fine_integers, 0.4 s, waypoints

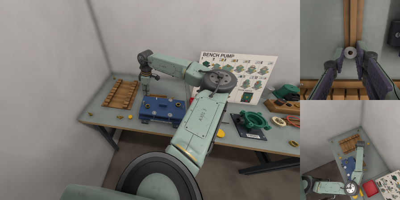R 752 123 31, 0 0 -100, -100 0 0, 21. Base. Camera 234 13 520, 66 11 -74, 16 -99 0
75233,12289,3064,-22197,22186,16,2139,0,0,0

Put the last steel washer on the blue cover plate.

74098,11385,8883,-22188,22178,-2,1558,10,0,0
